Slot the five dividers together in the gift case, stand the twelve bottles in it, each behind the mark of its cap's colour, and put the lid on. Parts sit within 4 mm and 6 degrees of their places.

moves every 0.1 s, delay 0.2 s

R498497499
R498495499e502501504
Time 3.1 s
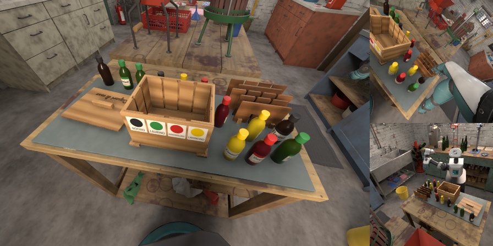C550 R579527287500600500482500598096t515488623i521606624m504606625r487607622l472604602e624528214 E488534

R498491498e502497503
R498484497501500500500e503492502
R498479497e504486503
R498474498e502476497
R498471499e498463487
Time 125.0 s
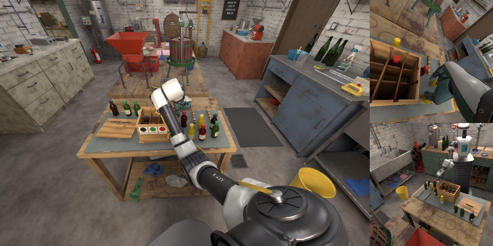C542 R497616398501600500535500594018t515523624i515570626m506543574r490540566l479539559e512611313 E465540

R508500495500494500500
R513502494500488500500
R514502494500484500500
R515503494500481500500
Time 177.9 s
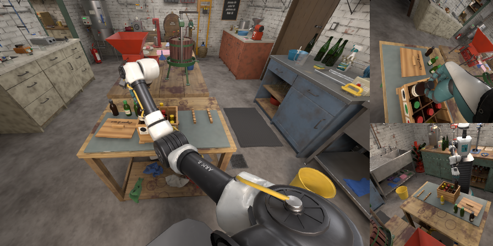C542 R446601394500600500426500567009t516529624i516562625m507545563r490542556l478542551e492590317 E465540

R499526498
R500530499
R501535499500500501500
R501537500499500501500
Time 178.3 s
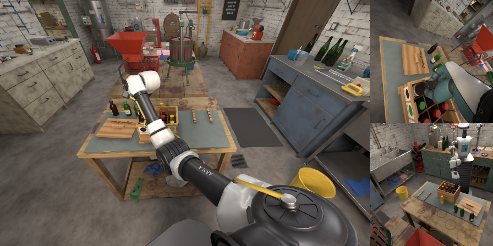C542 R446612394500600500426500567009t516529624i516562625m507545563r490542556l478542551e493596314 E465540

R502533501498500502500
R503526502497500503500
R503517501
R501511499
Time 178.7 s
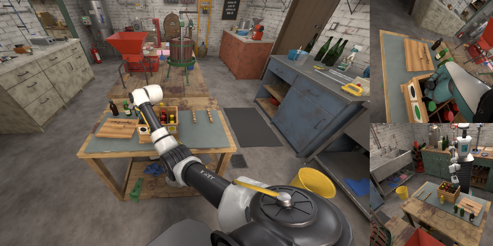C542 R446627395498600498426500567009t516529624i516562625m507545563r490542556l478542551e496602312 E465540

R500504499
hold
hold
Rt502512497i501488496r500501500
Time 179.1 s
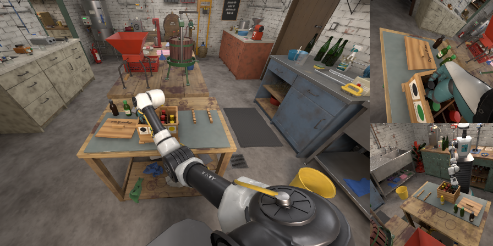C542 R447632395497600496426500567009t516529624i516562625m507545563r490542556l478542551e498604312 E465540

Rt500504499i500496499
Rt500499500i500501500r500499500
Rt500497500i501503500r500499500
hold
Ri500502500
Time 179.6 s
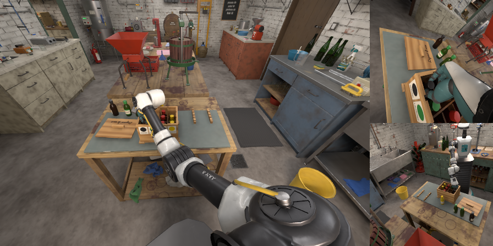C542 R447632395497600496426500567011t516528624i516563626m507545563r490543556l478542551e498604312 E465540

R499498498t499500500
R499494498t500501500
R499488498
R499479498
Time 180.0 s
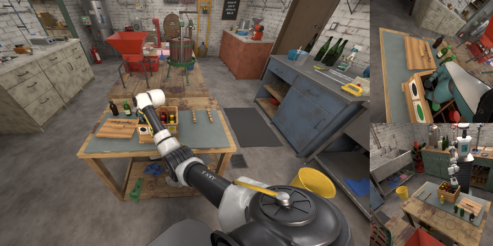C542 R447632395497600496426500567014t516526624i516566625m507545563r490542556l478542551e498604312 E465540

R500472498t500497500i500504500m500499503r500499502l500499501
R500469498t499497500i499504500m500499507r500499506l501498505
R500471499m500498507l500499504
R500478499m499500506l501498504
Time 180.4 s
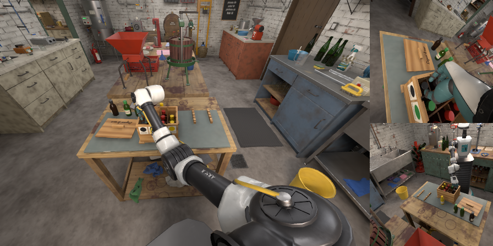C542 R447625395497600496426500567014t516526624i516567626m507545564r491541556l478542551e497602313 E465540

R500486499m500500502r500500502l500499504
Rm500500502r500500502l500499504
R500496498m500500502
Rr499500502
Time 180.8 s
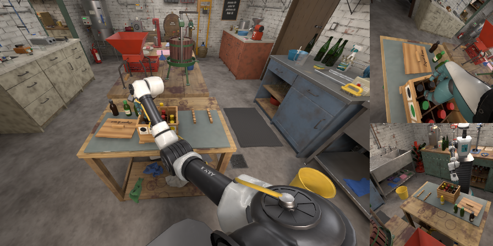C542 R447617395497600496426500567018t515524624i515570626m506544571r491541562l479539556e496598315 E465540

Rm500500502r499500502l501500501
Rr500500502
B501501499
B505505497
B510510495
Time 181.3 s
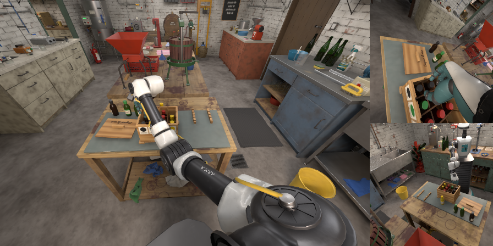C542 R447616395497600496426500567018t515524624i515570626m506543574r490541565l479539559e496598315 E465540

B515515492
B520521489
B525526486
B529530483
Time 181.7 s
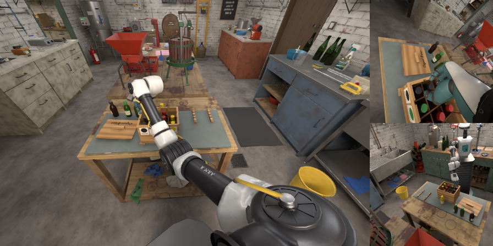C542 R446616395497600496426500567018t515524624i515570626m507543574r490541566l479539560e495598315 E465540

B534533481
B537536479
B540539478
B543543476
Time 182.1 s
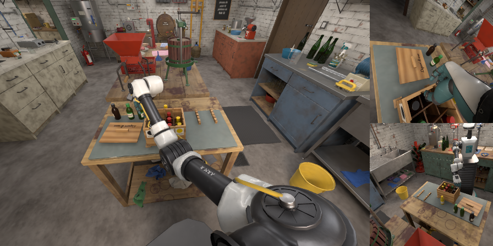C542 R446616395497600496426500567018t515524624i515570626m507543574r490541566l479539560e495598315 E465540

B545545475
B546546474
B547546474
B547547473
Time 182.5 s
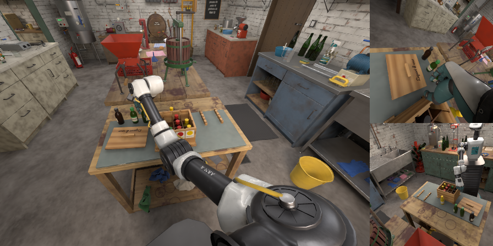C542 R447616395497600496426500567018t515524624i515570626m507543574r490541566l479539560e496598315 E465540

B547547473
B546545474
B546544475
B543542477
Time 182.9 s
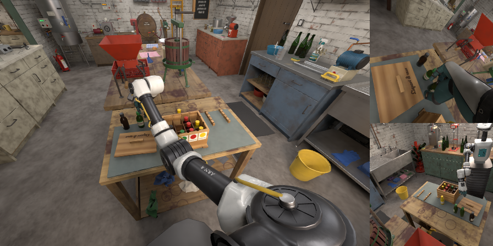C542 R447616395497600496426500567018t515524624i515570626m507543574r490541566l479539560e497598315 E465540

B540540478
B537537479
B533533481
B529530483
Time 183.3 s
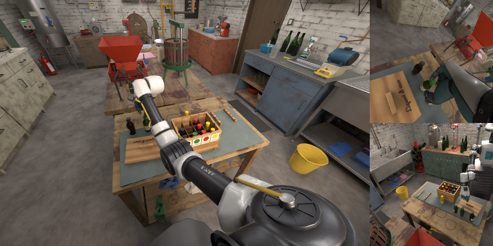C542 R447616395497600496426500567018t515524624i515570626m507543574r490541566l479539560e497598315 E465540

B525525486
B521521489
B515515491
B510510494
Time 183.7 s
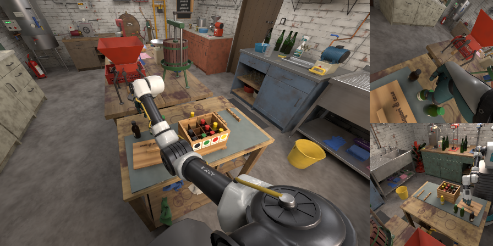C542 R448616395497600496426500567018t515524624i515570626m507543574r490541566l479539560e497599315 E465540

B505505497
hold
hold
hold
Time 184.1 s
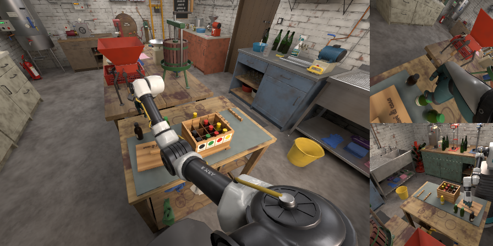C542 R448616395497600496426500567018t515524624i515570626m507543574r490541566l479539560e498599315 E465540

hold
hold
hold
hold
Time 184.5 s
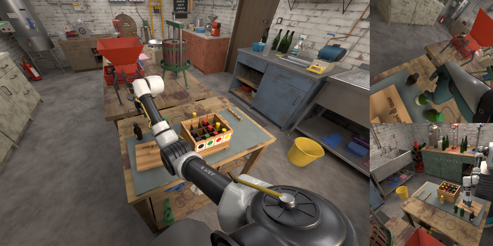C542 R447616395497600496426500567018t515524624i515570626m507543574r490541566l479539560e496598315 E465540

hold
R495499498500501500500
R489501498501503499500
R480505497502507498500
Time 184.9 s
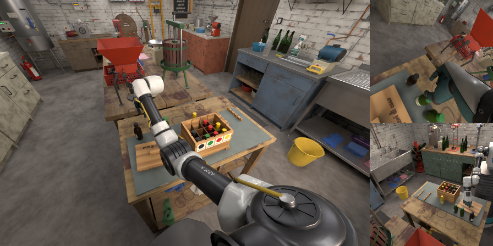C542 R447616395497600496426500567018t515524624i515570626m507543574r490541566l479539560e496598315 E465540

R474508496503510498500
R474509496503510498500
R479509497502508498500
R488508498501505499500
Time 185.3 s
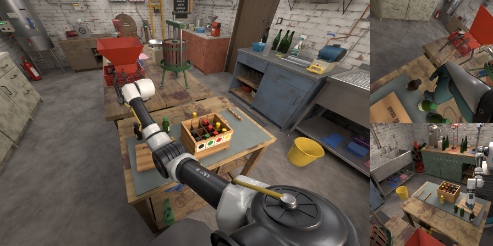C542 R439619395499600499433500574018t515524624i515570626m507543574r490541566l479539560e491597312 E465540

R496508498
R500505498
hold
hold
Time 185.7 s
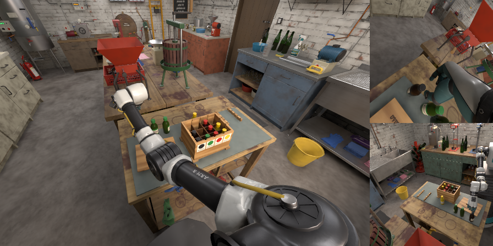C542 R435623394500600500438500578018t515524624i515570626m507543574r490541566l479539560e487596309 E465540

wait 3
R500504498
R499511498
R498519497
R498522497t500504501i500495500
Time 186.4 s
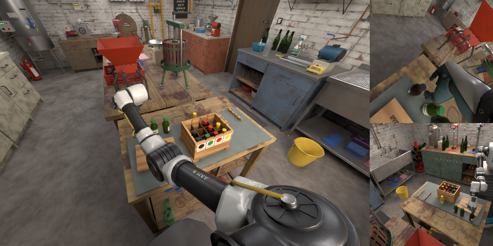C542 R435624394500600500437500578018t515524624i515570626m507543574r490541566l479539560e487596309 E465540

R499520497
R500513498t500504500i500494500
R500505499t500506500i500494500
R500501499501501500500i500494500
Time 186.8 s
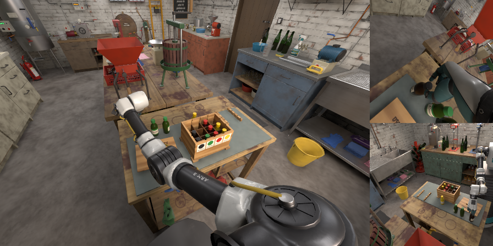C542 R434633394500600500437500578013t515526625i515567626m507543574r490541566l479539560e488599308 E465540

Rt500503499i501496499
R500499498500500500500t500509497i501490497m500500498r500500498l500500498
Rt501516495i503484494m500500497r500500497l500500497
Rt501517495i502483494m500500497
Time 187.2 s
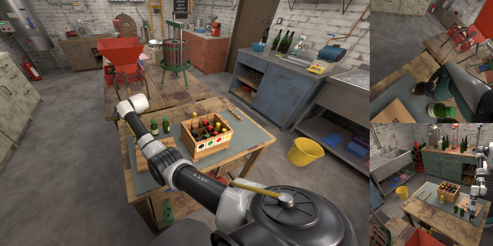C542 R434634394500600501438499579010t515529625i515564626m507543574r490541566l479539560e488600307 E465540

Rt501518495i503482494m500500497r500500497l501501497
Rm500500497r500500497
R500497498m500500497l501501498
R500492498t502518494m500500497r500500497l500500498
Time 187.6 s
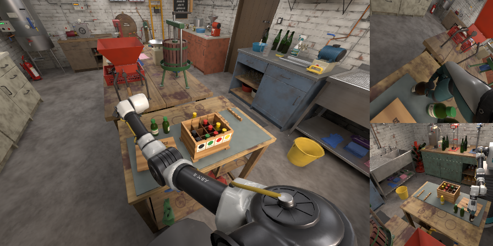C542 R434634394500600500438500578008t515529624i515562625m507543571r490541563l479539557e488600307 E465540

R500483499
R503467499501498500500m500500497r499501497l500500498
R507455498501496500500
R516447498500494500500m500500497l500501498
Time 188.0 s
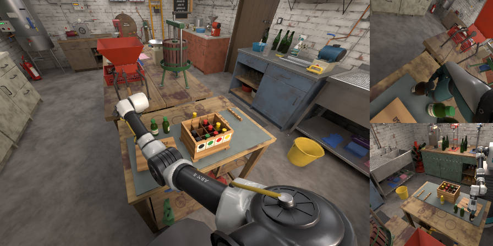C542 R434632394500600500438500578008t515530624i516563626m507544567r491541559l479540554e488599307 E465540

R525448497500493500500
R535453497500492500500m500501498r500501499l500501499
R541460496500492500500
R546466496499492500500
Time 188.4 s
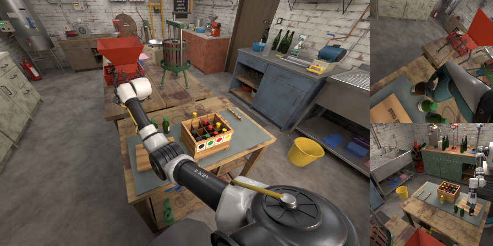C542 R440614394500600501432499574008t515530624i516563626m507544564r490541557l478541552e490597311 E465540

R550472496499492500500
R553477496500491500500
R555482495500491500500
R556485495499492500500
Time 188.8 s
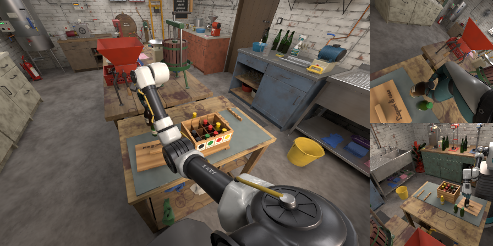C542 R458600392499600501425499566009t515530624i515563626m507545563r490542557l478541551e500598317 E465540

R556488495499492500500
R557490495499492500500
R556493495500492500500
R555495495500493500500
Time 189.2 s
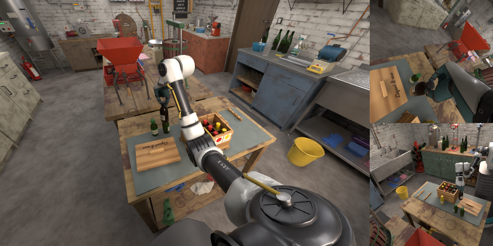C542 R480595390499600501417499556009t515530624i515563626m507545563r490542557l478541551e520600324 E465540

R552497496499494500500
R542498496499496500500
R531499497
R517500497
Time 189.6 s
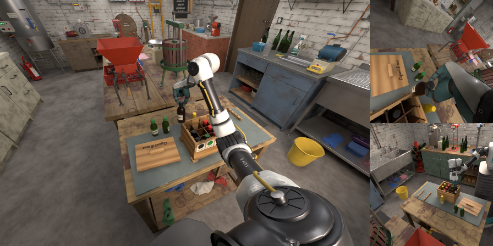C542 R501594389500600501412499548009t515530624i515563626m507545563r490542557l478541551e548598325 E465540

R508501498
hold
hold
hold
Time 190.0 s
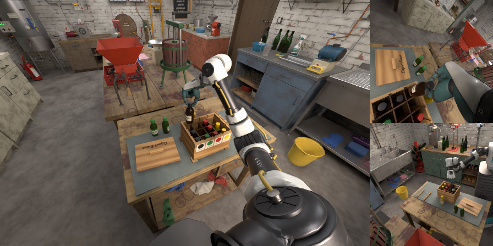C542 R510595388499600500411499546009t515530624i515563626m507545563r490542557l478541551e561596324 E465540

hold
hold
hold
R499503497
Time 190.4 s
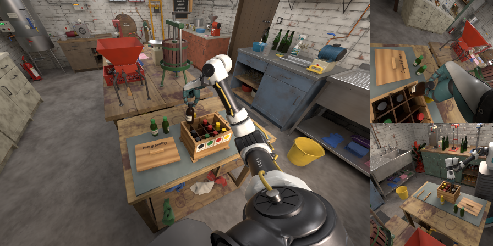C542 R510595388500600500411499546009t515530624i515563626m507545563r490542557l478541551e561596323 E465540

R498510497500499500500
R498519497
R498525498
R498526499
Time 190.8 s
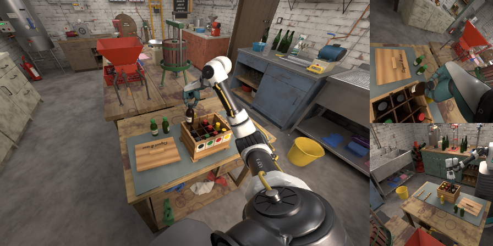C542 R510596388500600500411500546009t515530624i515563626m507545563r490542557l478541551e562596323 E465540

R499524499
R499526499
R500530498
R500535498
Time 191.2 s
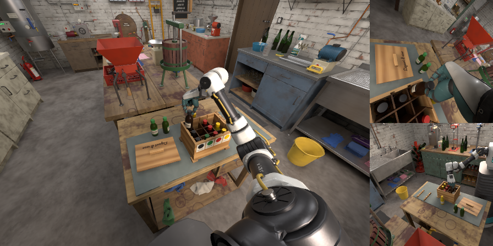C542 R509608388500600500411500546009t515530624i515563626m507545563r490542557l478541551e564601319 E465540

R502536497501500501500
R503532497502500503500t503517495r500501499
R504525497502500504500
R503517497
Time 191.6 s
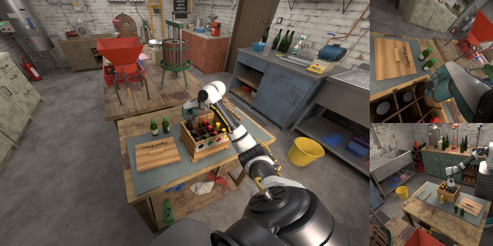C542 R510622388499600500411499545009t515530624i515563626m507545563r490542557l478541551e566606314 E465540

R501511498
R500505499
hold
hold
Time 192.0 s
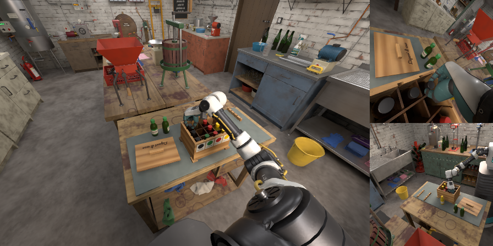C542 R511631387495600502411495545009t516530624i516563626m507545563r490543556l478541551e570608310 E465540

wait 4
R500498499
hold
hold
Rt500509498i501491498
Rt499500500i500499500
Rt500498500i500502500
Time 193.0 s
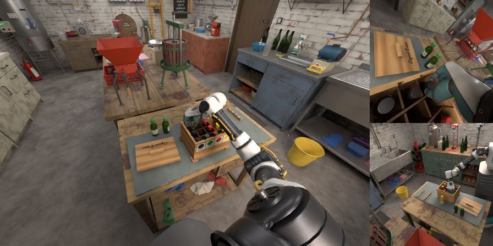C542 R511632388496600502411495545009t516530624i516563626m507545563r490543556l478541551e570608310 E465540

R500499499t500496500i500504500
Rt500496500
Ri500503500
Rt500499500
